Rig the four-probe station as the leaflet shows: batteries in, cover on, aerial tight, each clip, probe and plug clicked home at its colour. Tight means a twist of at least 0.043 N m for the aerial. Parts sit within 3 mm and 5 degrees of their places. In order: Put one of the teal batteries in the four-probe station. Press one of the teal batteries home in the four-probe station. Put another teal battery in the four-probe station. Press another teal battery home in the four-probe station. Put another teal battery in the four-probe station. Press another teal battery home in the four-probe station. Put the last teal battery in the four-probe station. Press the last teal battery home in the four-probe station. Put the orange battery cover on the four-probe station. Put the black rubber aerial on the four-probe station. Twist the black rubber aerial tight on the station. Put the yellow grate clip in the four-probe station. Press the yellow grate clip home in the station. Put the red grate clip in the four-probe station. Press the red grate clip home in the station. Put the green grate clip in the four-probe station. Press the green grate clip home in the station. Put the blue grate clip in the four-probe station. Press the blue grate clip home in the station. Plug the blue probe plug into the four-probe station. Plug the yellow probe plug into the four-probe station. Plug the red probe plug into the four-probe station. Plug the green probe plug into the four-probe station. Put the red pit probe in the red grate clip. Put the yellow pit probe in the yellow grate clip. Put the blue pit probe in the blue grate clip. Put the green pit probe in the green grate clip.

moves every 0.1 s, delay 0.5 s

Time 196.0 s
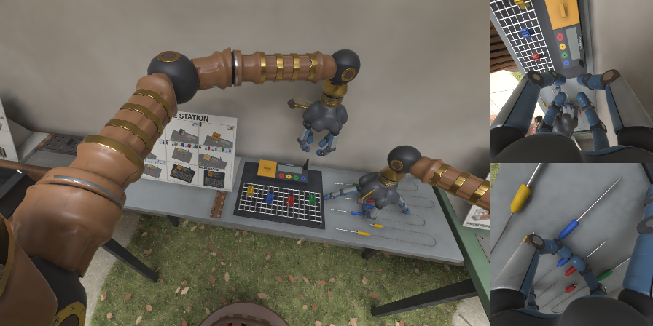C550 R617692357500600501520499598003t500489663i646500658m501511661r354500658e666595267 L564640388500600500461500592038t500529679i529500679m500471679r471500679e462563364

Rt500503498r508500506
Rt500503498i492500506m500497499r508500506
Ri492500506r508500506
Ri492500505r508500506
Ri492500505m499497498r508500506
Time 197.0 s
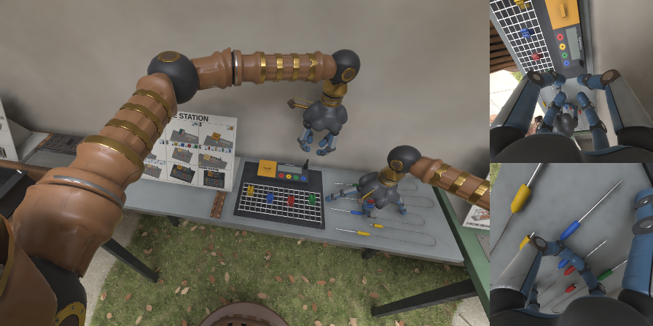C550 R617692357500600500520500598000t500493662i634500666m501509661r363500665e666595268 L564639388500600500461500592038t500529679i529500679m500471679r471500679e462563364

hold
R499500499t500505496m499493494
R499497499t500508494i492500505m499488491r508500505
R499494499t500508494i492500505m500488490r508500505
R499492499t500508494i492500505m500487490r508500505
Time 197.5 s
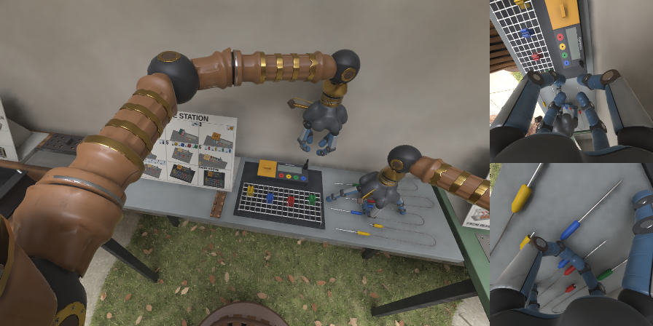C550 R617692357500600500520500598000t500493662i633500667m501509661r364500665e666595268 L564639388500600500461500592038t500529679i529500679m500471679r471500679e462563364

R499490499t500506495i492500504m500489492r508500504
R499487499t500503497i493500504m500493495r506500504
R499481499t500501499i496500502m500497498r505500503e502489503
R499474499i502500499r501500501e503484503
R499471499i505500497r498500499
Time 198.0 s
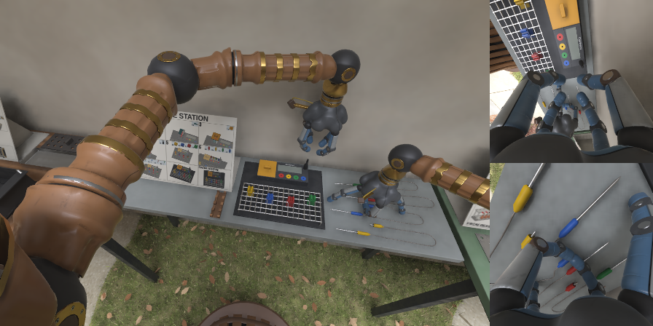C550 R617690356500600500520500598000t500494661i626500671m500509661r371500669e666594267 L564640388500600500461500592038t500529679i529500679m500471679r471500679e462563364

R499472499i506500497r496500498
R499480499i506500497r496500498
R499491499r496500498
R499498499
hold
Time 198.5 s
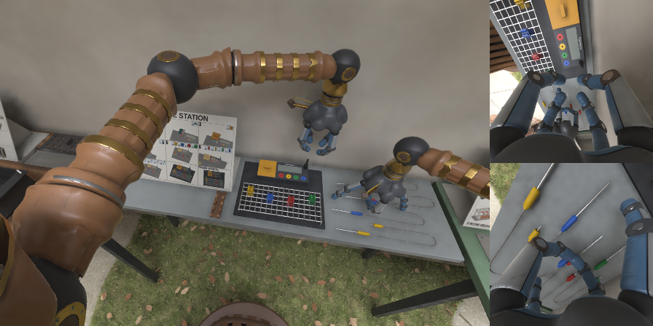C550 R617680356500600500520500598000t500494661i620500675m500508661r378500674e668587267 L564639388500600500461500592038t500529679i529500679m500471679r471500679e462563364

hold
hold
hold
R498499500
hold
